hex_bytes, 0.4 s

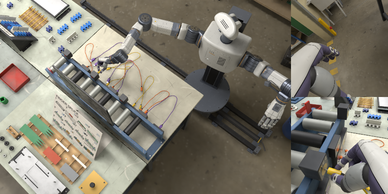R -372 1705 901, -40 81 -43, -74 0 67, 1, tips 16 35 124, 16 57 125, 7 45 63, -10 43 56, -22 42 51. L 604 1463 477, 0 100 0, 52 0 85, 96, tips 15 12 123, 21 -106 124, 4 -106 125, -13 -107 122, -28 -104 102. Base. Camera 1880, -3 93 38, 100 3 0

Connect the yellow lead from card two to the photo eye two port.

8237F88187D2801844FFF800800800800800800800800800800800800800800800800800800800800800000800800800800800800800800800800800800800800800800800800
